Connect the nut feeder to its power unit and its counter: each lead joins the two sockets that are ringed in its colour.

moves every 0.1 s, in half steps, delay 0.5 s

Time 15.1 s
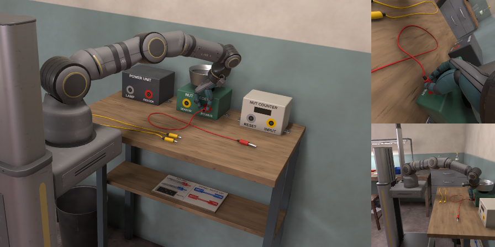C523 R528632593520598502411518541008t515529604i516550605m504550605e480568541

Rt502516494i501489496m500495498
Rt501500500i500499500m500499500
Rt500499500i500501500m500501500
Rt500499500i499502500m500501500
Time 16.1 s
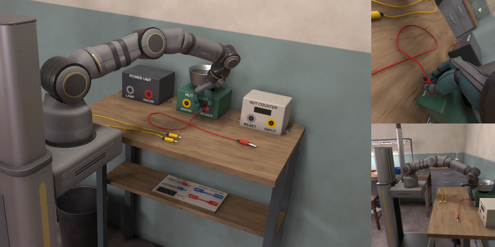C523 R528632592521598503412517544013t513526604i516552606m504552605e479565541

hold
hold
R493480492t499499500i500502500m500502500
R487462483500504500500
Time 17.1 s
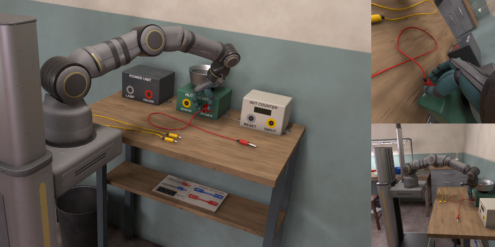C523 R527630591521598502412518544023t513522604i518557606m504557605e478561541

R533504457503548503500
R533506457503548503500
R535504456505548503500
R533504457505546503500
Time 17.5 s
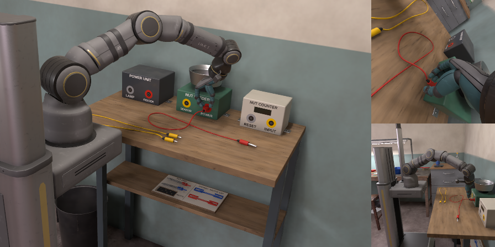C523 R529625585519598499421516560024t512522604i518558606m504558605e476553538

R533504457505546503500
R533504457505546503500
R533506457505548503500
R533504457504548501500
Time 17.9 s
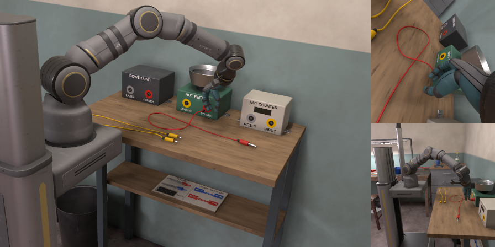C523 R535626577517598496441514579024t512522604i518558606m504558605e476549534

R533506457504548501500
R533506457504548501500
R534506454504548501500e497492490
R532506455504546499500e496492493
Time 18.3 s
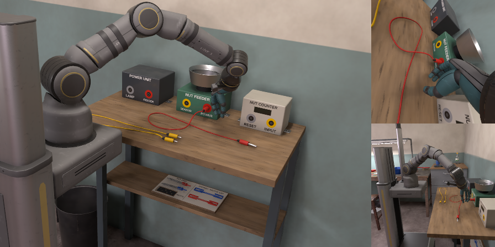C523 R540627570514599495464510593024t512522604i518558606m504558605e477547531

R533506457504546499500
R533504457506546498500
R533504457506548498500
R533504457506548498500
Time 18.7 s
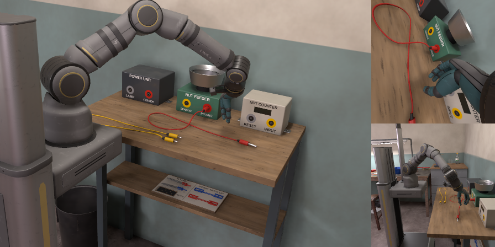C523 R546628563511599494491507599024t512522604i518558606m504558605e477544528

R533506457504548499500
R531506457504546499500
R526506463503538497500
R521504471501530498500
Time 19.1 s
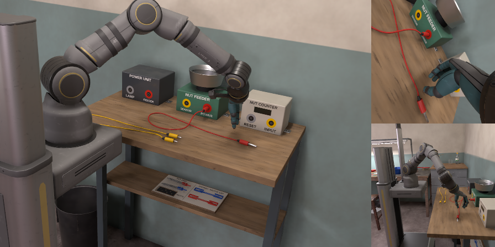C523 R551629555510599494518504598024t512522604i518558606m504558605e477543526

R512502484501518498500
hold
hold
hold
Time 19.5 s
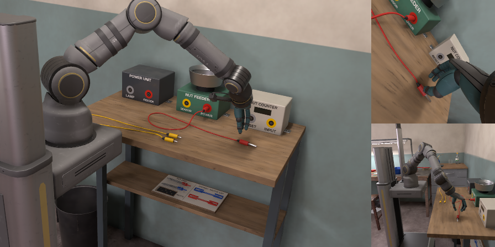C523 R556630548509599494544501590024t512522604i518558606m504558605e477542524

hold
hold
hold
R496516507
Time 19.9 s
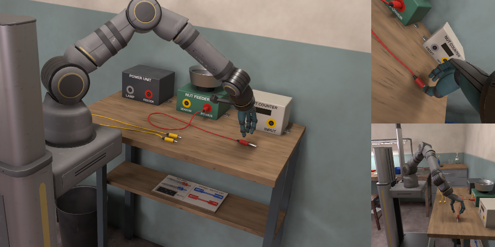C523 R559631544509599494556500583024t512522604i518558606m504558605e477542524

R492530515499500502500
R489542518
R492544515
R495538510
R497530505
R499518502
hold
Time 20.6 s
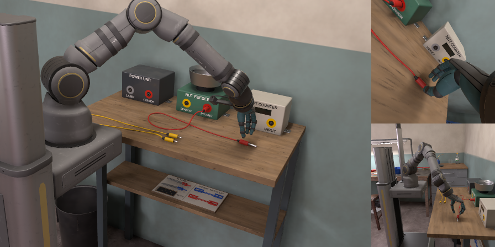C523 R559633545509599494556500583024t512522604i518558606m504558605e477543524

hold
Rt500502500i500496500m500497500
Rt500504500i500494500m500495500
Rt500504500m500495500
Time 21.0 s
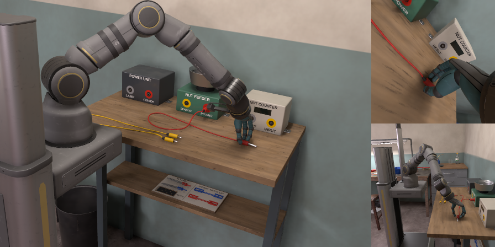C523 R557639547508599493556501583024t512522604i518558606m504558605e479545525

Rt500504500i500493499m500495500
Rt500503500i500493499m500495500
Rt500503501i500493500m500495500
Rt500499500i500498500m500499500
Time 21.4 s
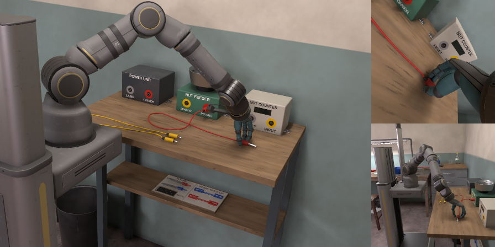C523 R558640547509599494556500583022t512522604i517557606m504556605e479546525

Rt501504499i500497499m500499499
Rt501509497i500495497m500498498
Rt501511496i500493497m500497498
hold
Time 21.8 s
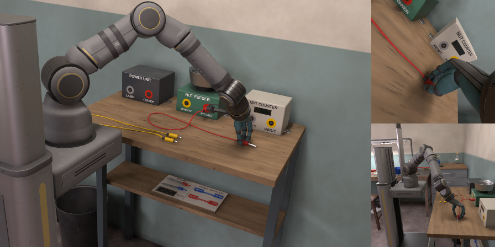C523 R558640547509599494556500583013t513526604i517551606m504551606e479546525

Rt501510497i500493498m500496499
hold
hold
R496486501500496500500
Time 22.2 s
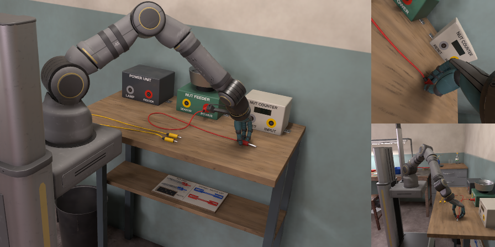C523 R558640547509599494556500583011t513527604i518550605m504550605e479546525

R489472505500494500500
R468462520500482500500
R446464535500472500500e468466505
R426468545500460500500e464464506
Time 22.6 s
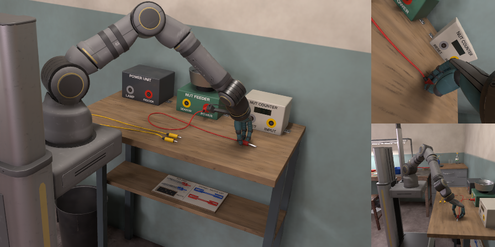C523 R558640547509599494556500583010t513527604i518550605m503550605e479546525

R417470550501456502500
R414470553501454502500
R412470554501454502500
R412472554500452500500
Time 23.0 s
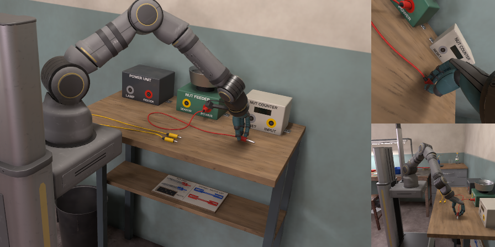C523 R555636549509599494551500586010t513527604i518550605m503550605e477543525

R412474554500452500500
R412476555500454500500
R412478555501454502500
R412482554499454502500
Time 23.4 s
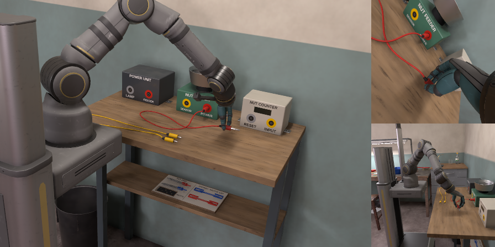C523 R541631557510599497528500596010t513527604i518550605m503550605e471537525

R414486553499452502500
R414490553501452502500
R414494553501454502500
R412498554500454500500
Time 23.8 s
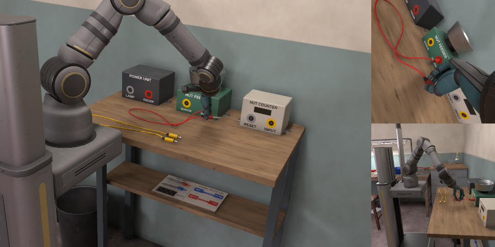C523 R526627566511599500502500600010t513527604i518550605m503550605e465532525

R412500554500454500500
R414504553500454500500
R414506555501454502500
R414512553501454502500
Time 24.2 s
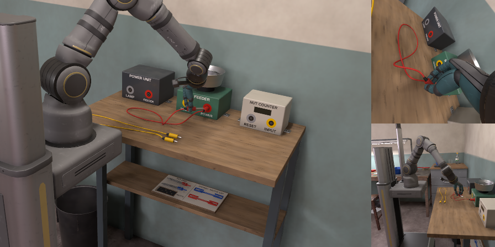C523 R512624575510599502475500597010t513527604i518550605m503550605e460529526

R414514555501452502500e487512533
R412516554501452502500
R414516553500454500500
R417516550500456500500
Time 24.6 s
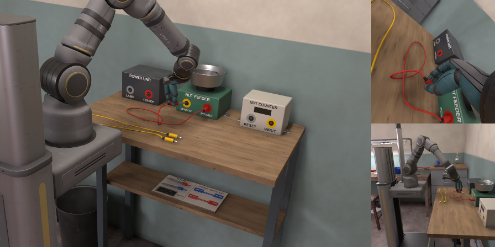C523 R497625584509599505450501587010t513527604i518550605m503550605e457529527

R424516548500458500500
R438514550501464502500
R450512550501470502500
R474512552500480500500
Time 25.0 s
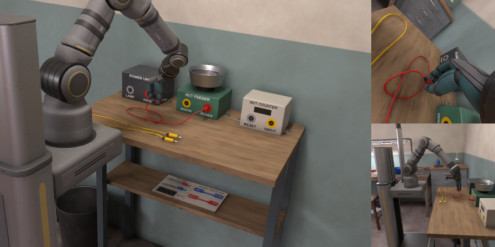C523 R482627593507600507428500570010t513527604i518550605m503550605e456531532

R492510550502488499500
R506508540502494499500
R509504529
R507502517
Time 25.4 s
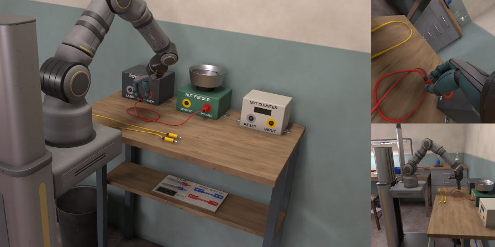C523 R470630602505600508414500551010t513527604i518550605m503550605e454534538

hold
hold
Rt500510497m500495498
hold
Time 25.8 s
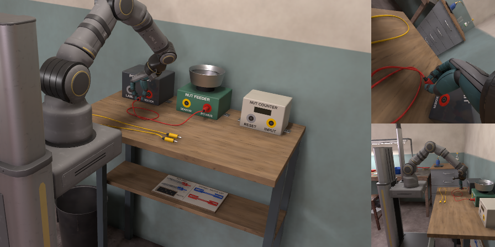C523 R468631610504600509410500545010t513527604i518550605m503550605e455539543

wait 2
R504500507502498499500
R508500512502494499500
R510500518
R510500518
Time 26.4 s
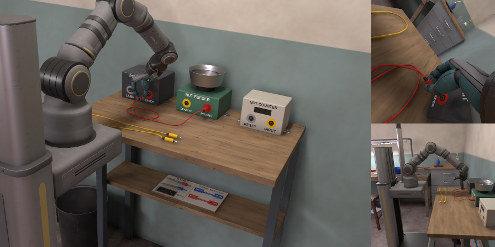C523 R469632611504599509410500545010t513527604i518550605m503550605e456540545

hold
hold
hold
hold
R507498508t501518494i499488495m501493497
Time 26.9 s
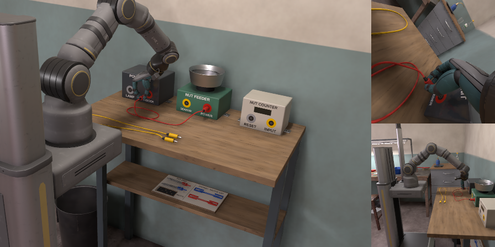C523 R470632613504599510409500542010t513527604i518550605m503550605e456542546

R509498516t503528487i498481491m501489494
R512500519t503531485i498479490m501488494
R510500520
R509500516501498498500i495480490m500489495
R508500514501496498500
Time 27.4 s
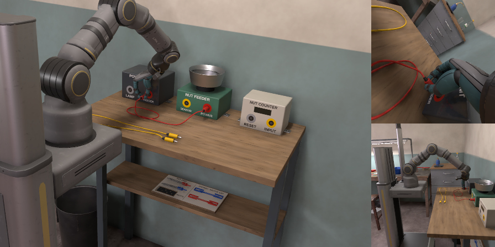C523 R470632614505599510409500542010t513527604i518550605m503550605e457543546

R507498510
R508498512500496500500
R510500512
R510500514502498499500
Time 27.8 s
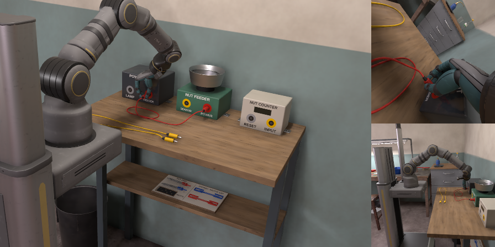C523 R472632617504599510409500542009t514528604i520549605m505549605e457545548

R510500514502498499500
R510500512502496499500
R510500512
R510500512500496500500
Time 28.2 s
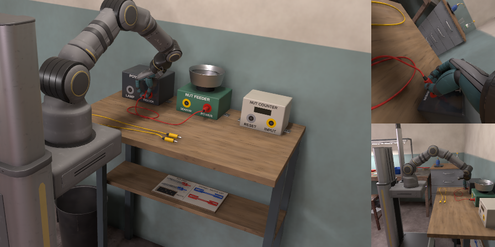C523 R472632618505599510408500540008t514528604i518549605m505549605e458547549

R510498512
R509498510500498500500
hold
hold
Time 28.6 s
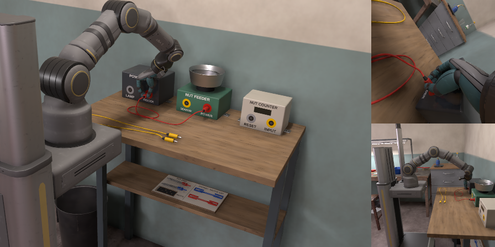C523 R473632619504599510407500538008t514528604i518549605m505549605e458549550

R507500508502500499500
hold
hold
R506498507502502499500
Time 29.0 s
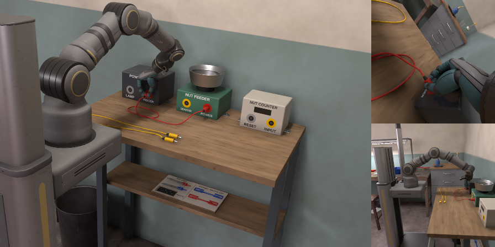C523 R473632620504599510407500536008t515528604i518550605m505549605e459550551

R506498505502504499500t499529485
R503498503502506499500
R502498501501508498500
R502498499
R499498498500506500500
R499498496500506500500
R499498496500508500500
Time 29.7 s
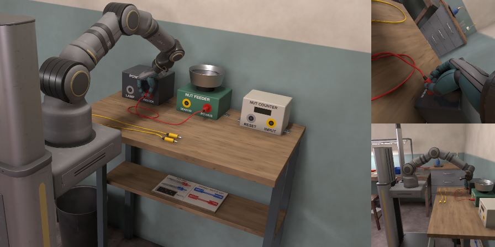C523 R473632620504599510407500536008t515528604i518550605m505549605e459550550

R499498496
hold
hold
hold
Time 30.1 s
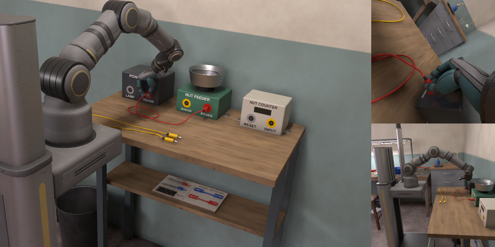C523 R473632620505599510408500539008t513528604i518549605m504549605e458548550

Rt501516495i500489496m500494498
Rt501500500i500499500m500499500
Rt500499500i500501500m500501500
Rt500499500i499502500m500502500
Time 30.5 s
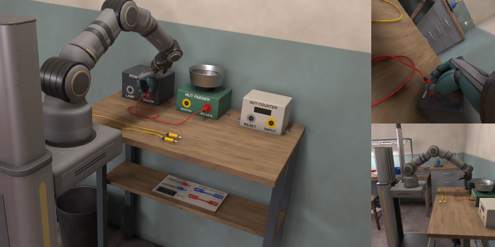C523 R473632619505599510410500543008t512528604i517549605m504550605e458547549

Rt500499499i500502499m500502499
Rt500498499i500503499m500503499
Rt500496500i500504500m500504500
Rt501497500
Rm499502500
Rt501500501
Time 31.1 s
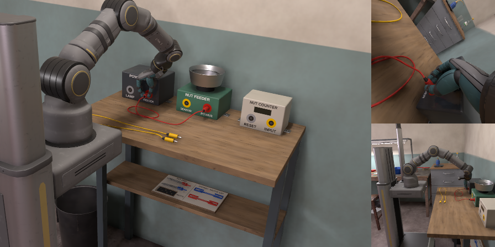C523 R473632619505599510410500543013t512526604i517552606m504552606e458547549

hold
hold
R497480490t500499500i500502500m500502500
R494464479500502500500
R500458458500512500500
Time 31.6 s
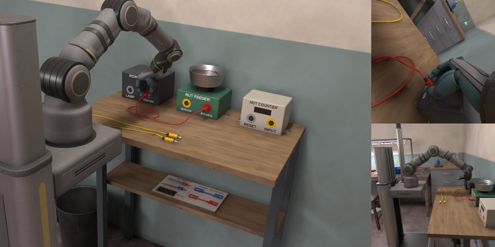C523 R473632619505599510409500543021t512522604i517556605m504556605e458547549

R511464445500524500500
R522480435500536500500e482444453
R527492431498542501500
R531502430498546501500
R533506430498546501500
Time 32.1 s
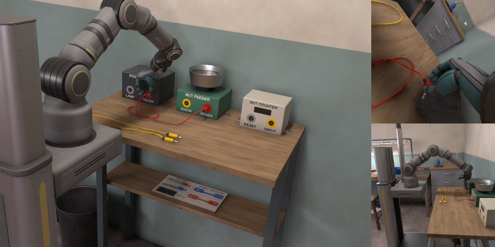C523 R472629618505599510410500543023t512522605i517557605m503557605e457545547

R536506431500546500500
R536506431500546500500
R534506431500546500500
R534506431498546501500
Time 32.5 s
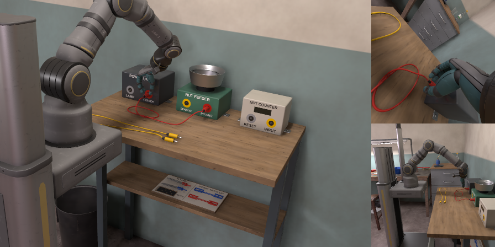C523 R475625608507599509418500557024t512521604i517558605m503558605e454535540

R534506431498546501500
R536508431498546501500
R534508431500546500500
R534508431500546500500
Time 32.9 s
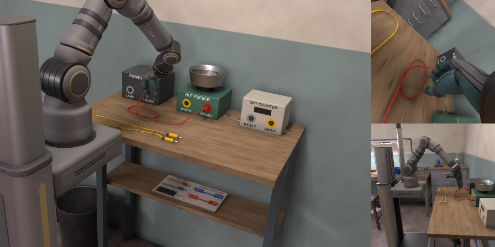C523 R480626597509599507436500577024t512521604i517558605m503558605e453529532

R534506431500546500500
R534506431500546500500
R534506431498546501500
R534508433498546501500
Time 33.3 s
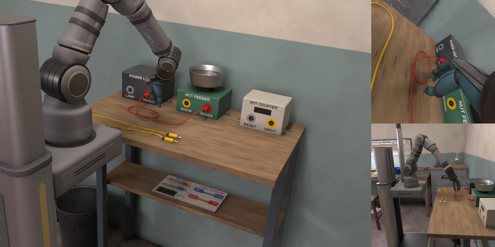C523 R486627585510599504459501591024t512521604i517558605m503558605e451525526

R536508433498546501500
R536508433500546500500
R534506431500546500500
R532506434500544500500
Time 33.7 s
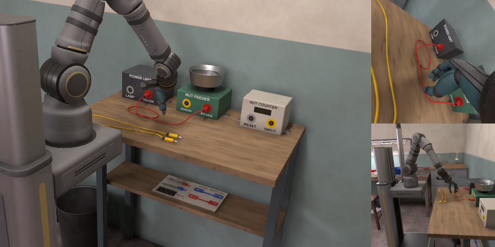C523 R492628573511599502485500599024t512521604i517558605m503558605e450523520

R527506444500538500500
R521506458500528500500
R513502475500518500500
hold
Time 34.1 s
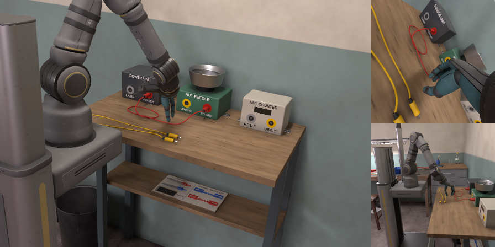C523 R498630562511599498512501599024t512521604i517558605m503558605e449521516

R503500497
hold
hold
hold
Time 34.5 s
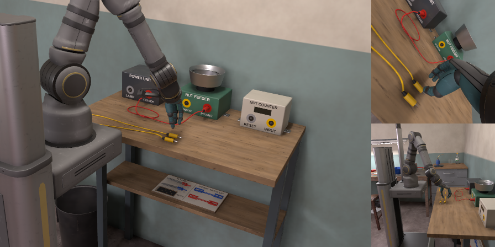C523 R502631552510599496534500594024t512521604i517558605m503558605e448520513

hold
hold
R492516507500502500500
R484530511
R483542511500504500500
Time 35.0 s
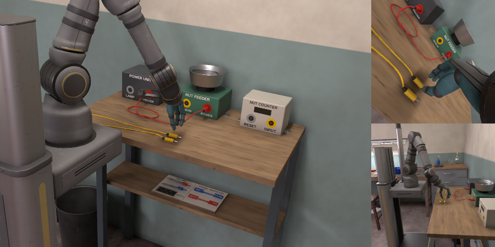C523 R503631551510599496537500593024t512521604i517558605m503558605e448520513

R486544508
R493538504
R496530501
R500518500
hold
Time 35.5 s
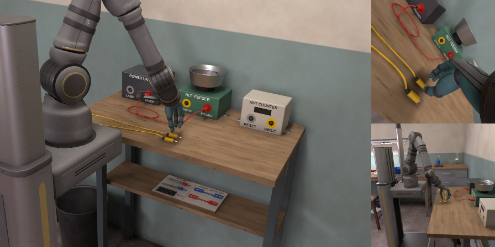C523 R501634552510599496538500592024t512521604i517558605m503558605e449521514

hold
R500504500498500501500t500503500i501498500m500497500
Rt500505500i500496500m500495500
Rt500505500
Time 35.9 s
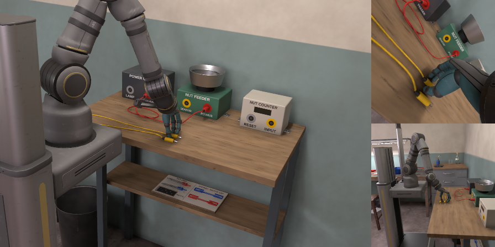C523 R500640552510599496539500592024t512521604i517558605m503558605e453523519

R499504498t500505500i500495500m500495500
Rt500504500i500495500m500495500
Rt500504500i501494500m500495500
Rt500505500i500493500m500495500
Rt500499500i500492499m500500499
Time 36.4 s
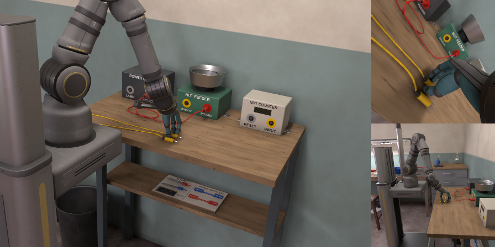C523 R500640553510599496539500592020t512523604i517556605m503555605e454524519

Ri500490499
Rt500499499i500490498m500501499
Ri500490498
Rt500505499i500494498
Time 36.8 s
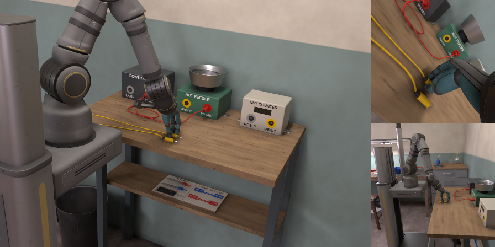C523 R500640553510599496539500592012t513528605i517555606m503550606e454524519

Rt501510498i500493498m500498500
Rt502514496i499491496m500497499
hold
Ri499489496m500496498
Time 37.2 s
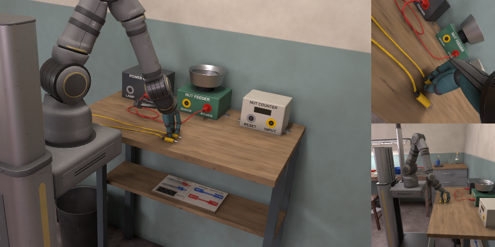C523 R500640553510599496539499592011t513527605i518550607m503550605e454524519

hold
hold
R500490500498498501500m501497499
R501474504496494501500
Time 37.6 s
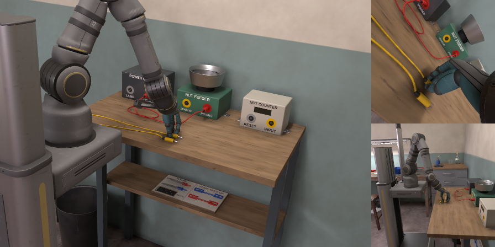C523 R500640553510599496539500592008t512529604i518549606m503550605e454524519

R503468516492482502500
R504470526487472504500
R504478534483462505500
R505480536481458506500
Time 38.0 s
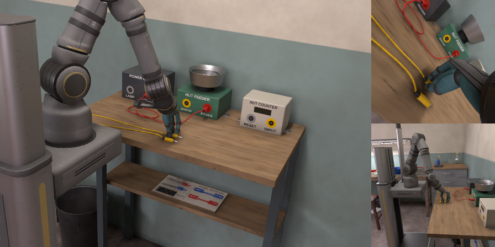C523 R500640553510599496539500592008t513529604i517550606m503550605e453524519

R503482537478456504500
R503482537478456502500
R501482537477456501500
R501484537479456500500
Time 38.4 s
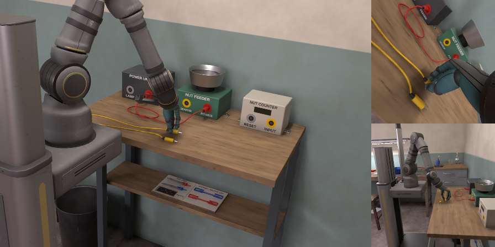C523 R500636554509599493532503595008t512529604i517549606m504550605e451522517

R501486537479456498500
R503488539480456497500
R501490539480456496500
R501492537480456496500
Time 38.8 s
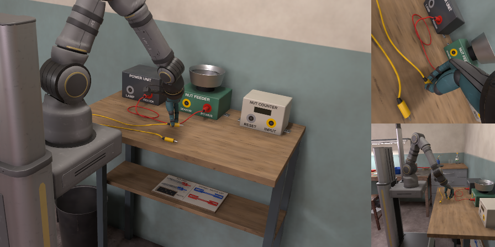C523 R501633560509598484507515599008t512529604i517549606m504550605e451523520

R499494538481454493500
R501496537481454493500
R501498537483456491500
R499502538483456491500
